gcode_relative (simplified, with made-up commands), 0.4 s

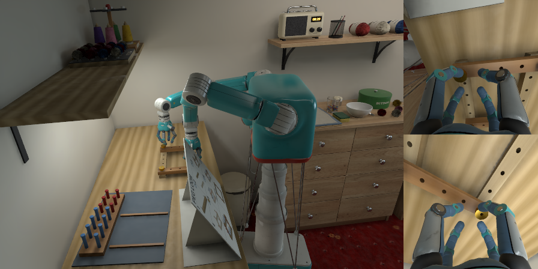R 579 -136 77, -1 1 -100, 100 -9 -1, 39, tips 0 -26 123, 27 0 123, 0 27 123, -27 0 123. L 405 63 77, 0 0 -100, 65 76 0, 40, tips 0 26 123, 27 0 123, 0 -27 123, -27 0 123. Base. Camera 212 1232 792, 11 -89 -44, -99 -10 -5

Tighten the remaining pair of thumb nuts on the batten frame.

T1 G91 G1 X17.7 Y8.7 Z-2.0 A0.1 B-0.1 C6.8 S39.8
T2 G91 G1 X-19.6 Y2.8 Z-1.5 A-0.1 B0.0 C7.0 S39.7
